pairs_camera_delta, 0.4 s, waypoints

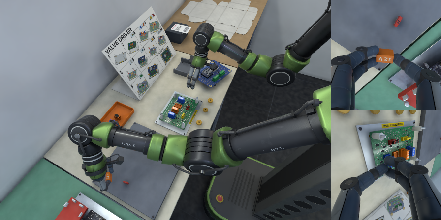R 126 -120 936, -27 92 30, -39 18 -90, 0, tips 0 -5 142, 12 5 147, -12 5 147. L -210 243 709, 5 58 81, 15 80 -58, 22, tips 0 19 144, 12 -20 146, -12 -20 146. Base. Camera 766, -5 -58 -81

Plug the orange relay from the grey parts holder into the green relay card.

R: position x=+0 y=+0 z=+0 rotation rx=+0.0 ry=+0.0 rz=+0.0 thumb thumb_x=+0 thumb_y=+23 thumb_z=-14 index index_x=+0 index_y=-20 index_z=-12 middle middle_x=+0 middle_y=-20 middle_z=-12 | L: position x=+22 y=-11 z=-26 rotation rx=+2.7 ry=+29.4 rz=+41.4 grip=-15 thumb thumb_x=+0 thumb_y=-12 thumb_z=-4 index index_x=+0 index_y=+9 index_z=-2 middle middle_x=+0 middle_y=+10 middle_z=-3 | base forward=+0 left=+0 turn_left=+0.0
